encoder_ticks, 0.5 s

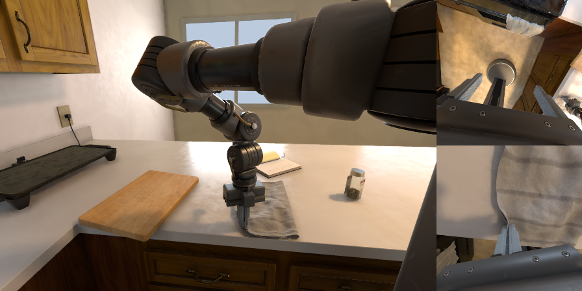R joints 94 30 124 117 56 -13 20, 226 -575 22, 0 0 -100, -95 -30 0, 3. L joints 149 -11 -128 91 -33 56 -158, 455 -45 405, 0 0 -100, 0 -100 0, 110. Torso joints 866. Camera 249 -50 432, 9 -95 -31, -100 -8 -2
3115,2384,3464,3384,2680,1902,2280,3,3740,1921,587,3086,1674,2684,251,110,866

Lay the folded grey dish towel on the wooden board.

3128,2356,3472,3340,2656,1935,2440,2,3739,1921,586,3085,1674,2685,250,110,866
